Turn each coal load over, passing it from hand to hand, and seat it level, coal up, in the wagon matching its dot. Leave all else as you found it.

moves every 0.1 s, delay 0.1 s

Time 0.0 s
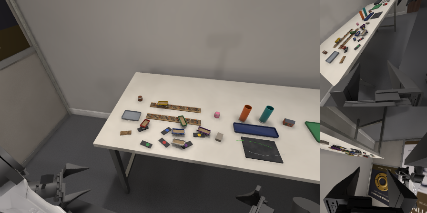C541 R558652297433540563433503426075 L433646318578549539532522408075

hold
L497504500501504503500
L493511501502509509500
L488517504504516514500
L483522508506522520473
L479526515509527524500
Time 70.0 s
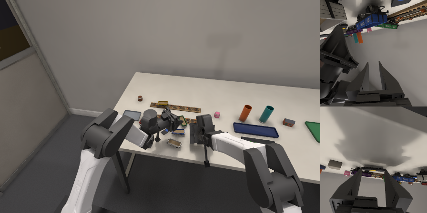C541 R552674383498571570400504493061 L529648393587498549451486586028

R537461476488455488500 L541498483548519517500
R539464475490452490500 L541498480549519515500
R536465472491448492500 L539497478549518513500
R530463470494446496500 L538496475550518511500
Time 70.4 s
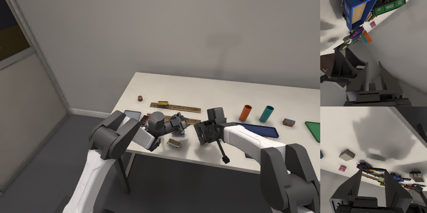C541 R563668378485580558409512460061 L539647389594496534469447579028

R524458469497444499500 L538495472551518509500
R518452469502444504500 L537493470551518507500
R515446469507444508500 L537492467552517505500
R512441469512447512500 L536491464552517502500
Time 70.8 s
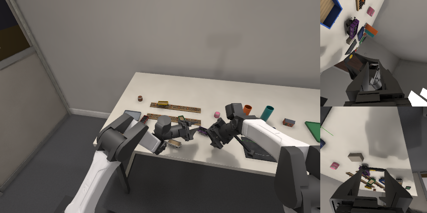C541 R573663370465584542434510425061 L549646382598495517486418555028

R510438471517451514500 L536491462551517500500
R510436475521457515500 L535492460550517499500
R509436480522464515500 L533494460547516497500
R507439485522472514500 L529495462543515496500
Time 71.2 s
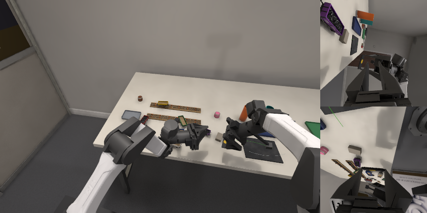C541 R579654364446578531463511408061 L557644373600493502493403524028

R504445489520479512500 L526496464538513495500
R499452491517484510500 L521498469532511495500
R495459492514487508500 L516500473525509496500
R495466497511492506500 L512500479520507496500
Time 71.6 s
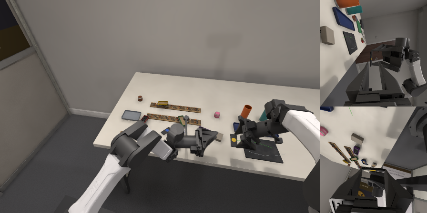C541 R583644360432567529480521404061 L564643364599492488491401492028

R496472500508496503500 L509500484516506497500
L506501489511504497500
R499477502 L505503493506503498500
hold
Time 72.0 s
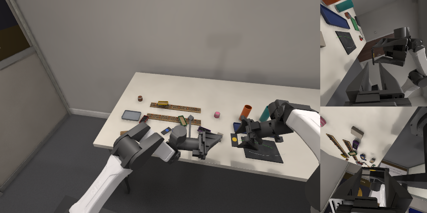C541 R583642359428564528485524404061 L567642360598492482489403479028

hold
L512511497500500501500
L521515499498498503500
L529517497
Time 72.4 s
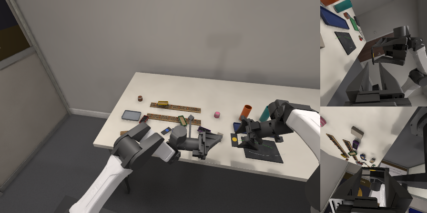C541 R583642359428564528485524404061 L567642360598492482488403477028

L534518496497498503500
L533519494497499503500
L528519495
L522517497
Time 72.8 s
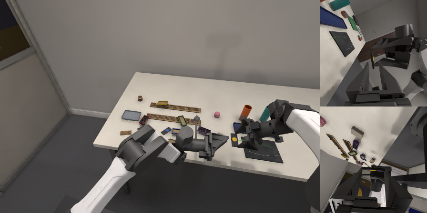C541 R583642359428564528485524404061 L576642357598492482487403477028

L516515500
L512514502
L510513502499499502500
hold
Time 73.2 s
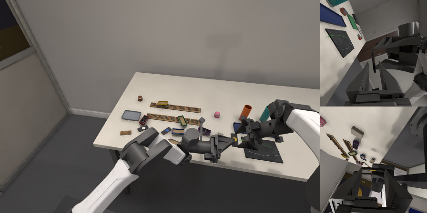C541 R583642359428564528485524404061 L580642357598492482488403478028

hold
hold
hold
L500514502499501502500
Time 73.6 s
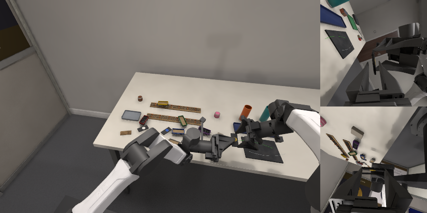C541 R583642359428564528485524404061 L580642357598492482488403478028

L496514505500502502500
L495514505
hold
hold
hold
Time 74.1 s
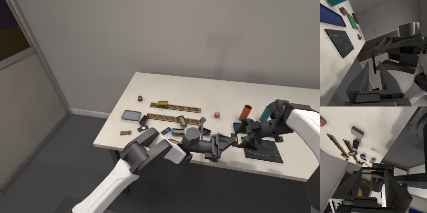C541 R583642359428564528485525404061 L579642358598492481488403478028

hold
hold
L499514501500501502472
hold
hold
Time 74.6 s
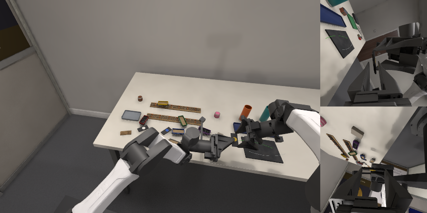C541 R583642359428564528485525404061 L579642358598492481488403478012

hold
hold
hold
L500500500500500500500
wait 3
L500501500500500500510
L500501500500500500509
hold
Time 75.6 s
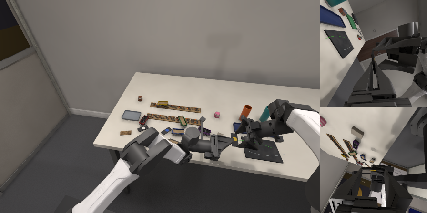C541 R583642359428564528485525404061 L579642358598492481487403477016

hold
L499504501500501501500
L497511503499502502500
L496516503499503503500
L496516503
L496516504
hold
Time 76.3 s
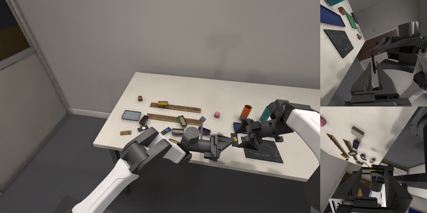C541 R583642359428564528485525404061 L579642358597492479487403477015

hold
hold
L500515501499501503485
hold
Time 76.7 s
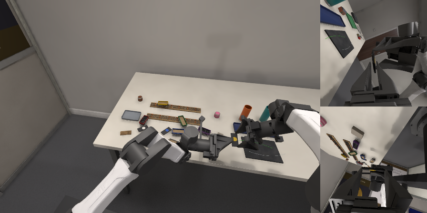C541 R583642359428564528485525404061 L578642358597492479487403477015

hold
hold
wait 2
R499478502505499501514
hold
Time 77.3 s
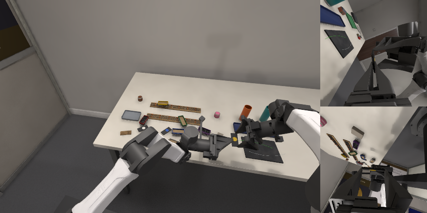C541 R583642359428564528485525404061 L578642358597492479487403477006

hold
hold
R501484499503499502500 L497508502499501501500
R508489494499499503500 L490492502499501499500
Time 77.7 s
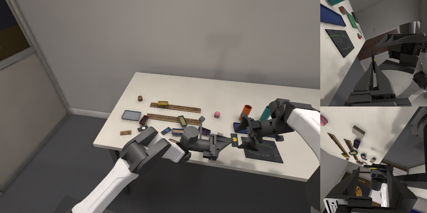C541 R583641359428564528485525404075 L578642358597493479488403478006

R515491490497499504500 L484486507496499498500
R520489489 L478493519487495502500
R522491489497500504500 L476494531478491505500
R519494490497500503500 L479481544471487504500
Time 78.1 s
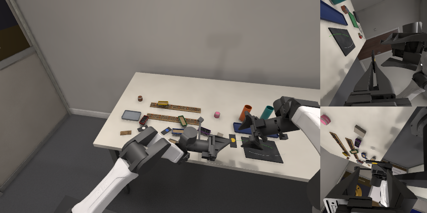C541 R586637359428564529485526405075 L576645359598494479490402482006

R513494493498499503500 L484469554466484503500
R506495497 L486464557461482502500
L488465557457481502500
R499502499499499503500 L487466556455480501500
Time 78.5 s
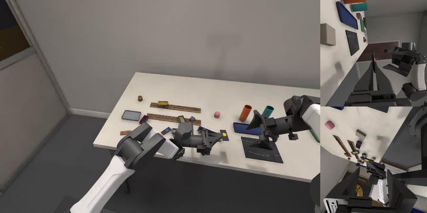C541 R592634357429564529484525405075 L570645370600496491496400507006

L485467553453479499500
L482468550452478498500
L480470548452478496500
L478473546453477494500
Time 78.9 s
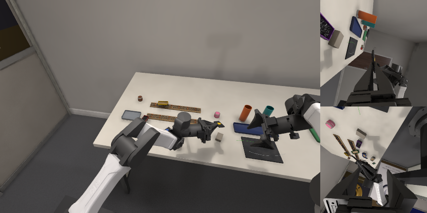C541 R592633356428564528485525404075 L567641383600498509494410543006

L476475544453477492500
L474477542453476490500
L472479541454475488500
L471478539455475486500
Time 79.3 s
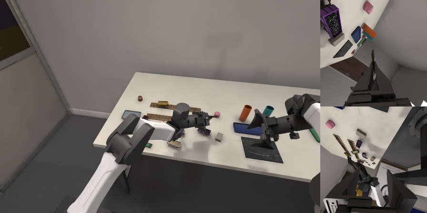C541 R592633356428564528485525404075 L561640395595503530479438575006

L470485538455474485500
L468503536454473486500
L467515535454472485500
L467516534455471484500
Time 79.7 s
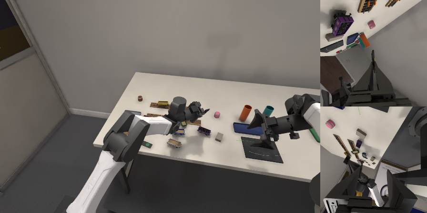C541 R592633356428564528485525404075 L555641403589509545460469586006

L468515534456470482500
L470514534458469480500
L470514535460468478500
L470518535461468477500
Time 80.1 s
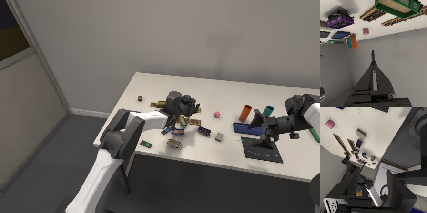C541 R592633356428564528485525404075 L546642412578515560438506578006

L467523534461467476500
L465526533462467475500
L463525532464466474500
L461523532466465472500
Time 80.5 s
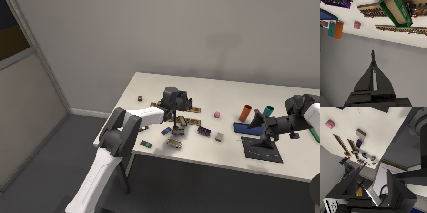C541 R592633356428564528485525404075 L539642420565520573426541554006

L460520533469464471500
L459519534472463470500
L458520535474463469500
L455523536476462468500
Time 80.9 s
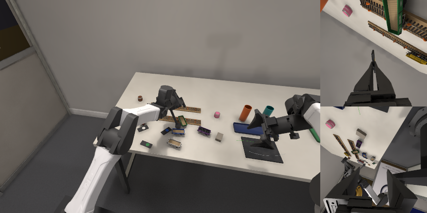C541 R592633356428564528485525404075 L529645428548527583429568518006

L453525536478462468500
L450527536480461468500
L450528535483462469500
L451528533486464471500
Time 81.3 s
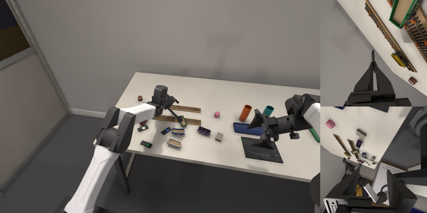C541 R592633356428564528485525404075 L518648437530533590450585485006

L454527529489468475500
L460528523492474480500
L467527518493479484500
L475524512495484488500
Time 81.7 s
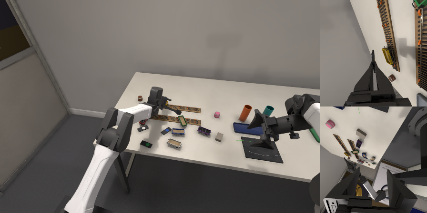C541 R592633356428564528485525404075 L505653445511537592480592465006

L482521509496488491500
L489516505497492495500
L493513503498495498500
L495512502498497500500
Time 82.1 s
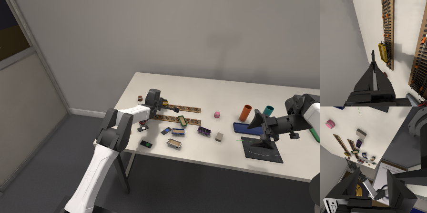C541 R592633356428564528485525404075 L501656447506539592490592461006

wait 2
L498518503497500499500
L500523505495502498500
L501527508495503497500
L500531510494503497500
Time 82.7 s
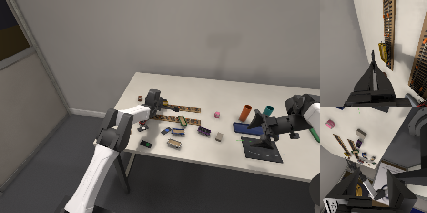C541 R592633356428564528485525404075 L501656447506539592491592461006

L497533510
L495534509494502498500
L495531507
L496527505495501498500
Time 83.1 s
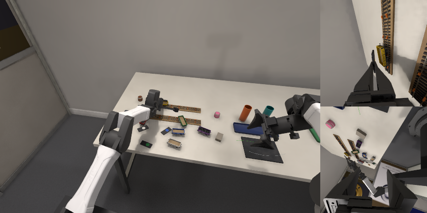C541 R592633356428564528485525404075 L502660450509540591492591460006

L497522503496501498500
hold
hold
hold
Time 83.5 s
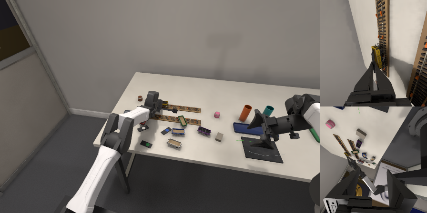C541 R592633356428564528485525404075 L501664451510542590492591458006

hold
hold
L500514501497499499500
L502516501497497500500
L503517502
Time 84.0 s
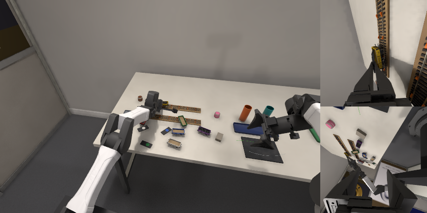C541 R592633356428564528485525404075 L501664452510542590493591458006

L503518502
L502519502
L502519501497497501500
L503518501
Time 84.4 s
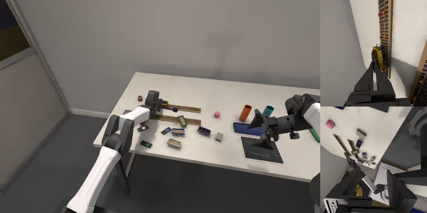C541 R592633356428564528485525404075 L502664453509542590494591458006

L504516500
L504515500498498500500
hold
hold
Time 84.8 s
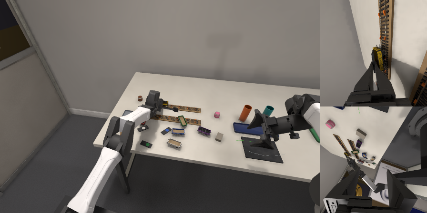C541 R592633356428564528485525404075 L503665453508542590494591459006

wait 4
L502516498
L502517497
L503518497497499501500
L504518496
L505519496
hold
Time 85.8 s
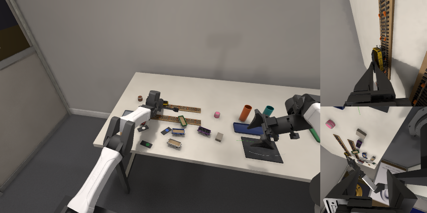C541 R592633356428564528485525404075 L503665453508542590494591458006

hold
hold
hold
hold
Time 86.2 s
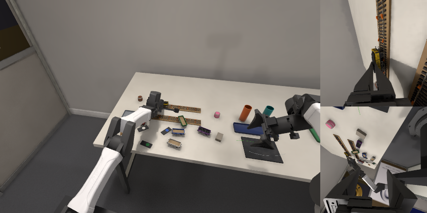C541 R592633356428564528485525404075 L504666453508543590494590458006

hold
L500500500500500500500
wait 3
L500501499500500500510
L501501499500500500507
hold
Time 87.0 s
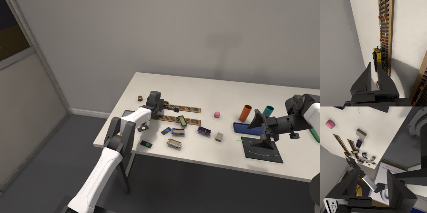C541 R592633356428564528485525404075 L504665454509541591495591459016

hold
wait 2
L501488499501499499500
L502473501505499497500
L502468499506499497500
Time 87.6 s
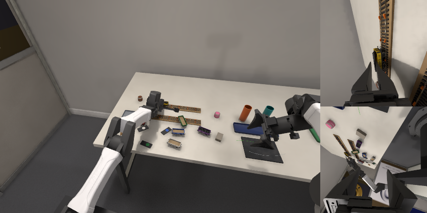C541 R592633356428564528485525404075 L504665453509541591495591459013

L501464496
L501463493
L502460492
L503457492506499497500
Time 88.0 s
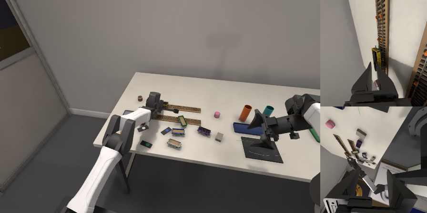C541 R592633356428564528485525404075 L503665451508542590494591458013

L503455492506499497500
L504456493
L503458495
hold
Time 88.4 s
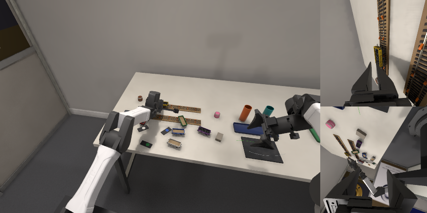C541 R592633356428564528485525404075 L503661448509542590494591458013

hold
hold
hold
hold
hold
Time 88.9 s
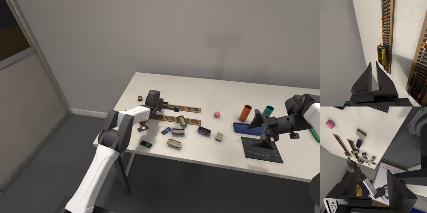C541 R592633356428564528485525404075 L503659448509541591495591459013

L509469496504506504500
L515464491504513511500
L521463487504520518500
L526465482505525523540
L530470478506529526540
